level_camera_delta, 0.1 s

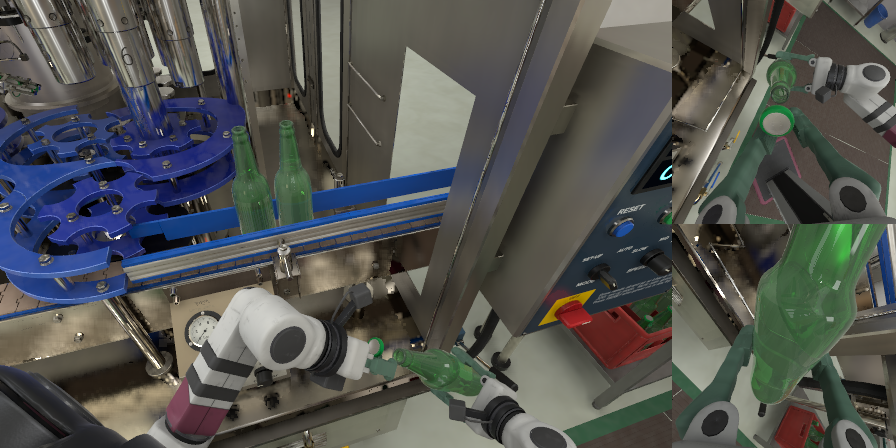R 221 678 301, -34 51 79, 50 -61 61, 67. L 68 525 245, 65 74 16, 69 -49 -54, 12. Head 29 43. Camera 1591, 0 68 73, 100 0 0

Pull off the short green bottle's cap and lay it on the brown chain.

R500498499500500500491 L499497498500500500489 E500500
